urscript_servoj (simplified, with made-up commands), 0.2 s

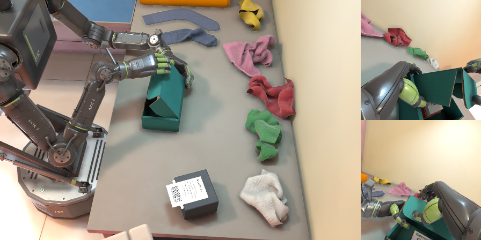R joints 32 21 -39 124 9 -60 53, 507 4 941, 45 52 -72, 82 8 57, 41, tips 17 21 124, 21 77 126, 4 77 125, -12 78 121, -28 80 109. L joints 25 14 -17 80 87 -45 17, 567 28 833, -5 -98 -19, -100 5 0, 70, tips 15 -4 125, 21 -89 125, 4 -89 126, -13 -90 122, -27 -91 108. Torso joints 338. Base. Camera 639 -933 1853, -3 61 -79, 100 6 0
right: servoj([0.5507, 0.3694, -0.6888, 2.1582, 0.1489, -1.0465, 0.9308])
right: rq_move(146)
right: set_thumb([0.017, 0.021, 0.124])
right: set_index([0.021, 0.077, 0.126])
right: set_middle([0.004, 0.077, 0.125])
right: set_ring([-0.012, 0.078, 0.121])
right: set_little([-0.028, 0.080, 0.109])
left: servoj([0.4331, 0.2484, -0.3030, 1.3917, 1.5250, -0.7849, 0.2913])
left: rq_move(69)
left: set_thumb([0.015, -0.004, 0.125])
left: set_index([0.021, -0.089, 0.125])
left: set_middle([0.004, -0.089, 0.126])
left: set_ring([-0.013, -0.090, 0.122])
left: set_little([-0.027, -0.091, 0.108])
set_torso([0.338])
set_base([0.000, 0.000, 0.0000])

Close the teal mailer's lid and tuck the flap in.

right: servoj([0.5678, 0.3671, -0.6914, 2.1029, 0.1994, -1.0553, 0.9229])
right: rq_move(112)
right: set_thumb([0.014, 0.008, 0.125])
right: set_middle([0.004, 0.078, 0.125])
right: set_little([-0.028, 0.080, 0.110])
left: servoj([0.4328, 0.2473, -0.3002, 1.3869, 1.5306, -0.7863, 0.2804])
left: set_thumb([0.013, -0.005, 0.124])
left: set_index([0.021, -0.090, 0.125])
left: set_middle([0.004, -0.090, 0.126])
left: set_little([-0.028, -0.092, 0.109])
